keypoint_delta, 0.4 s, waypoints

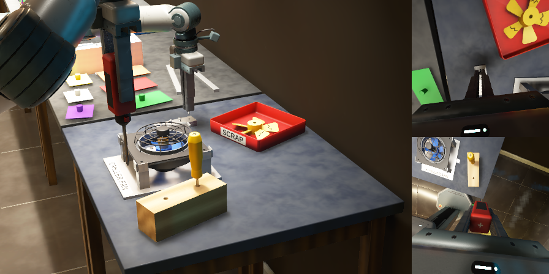R -167 420 1111, 0 100 0, 50 0 -86, 42. L -73 718 1757, 0 100 0, 46 0 -89, 7. Base. Camera 777, -1 42 91, 100 3 0

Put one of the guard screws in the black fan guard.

R500499500505500491495500509 L424432386496499506503499493 B500500500
